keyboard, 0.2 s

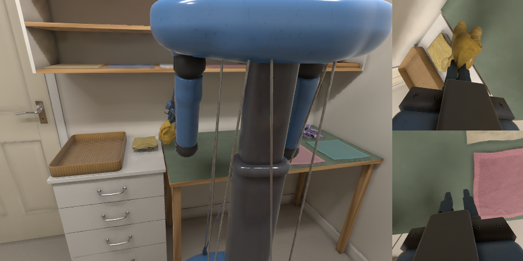R 409 483 1217, -2 97 24, 97 -4 25, 26. L -141 416 1232, -30 85 43, 71 50 -50, 8. Base. Camera 620, 1 36 93, 100 -2 0

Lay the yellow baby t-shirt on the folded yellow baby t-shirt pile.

L> a23 r3 s6 k1 e5 j1 x3
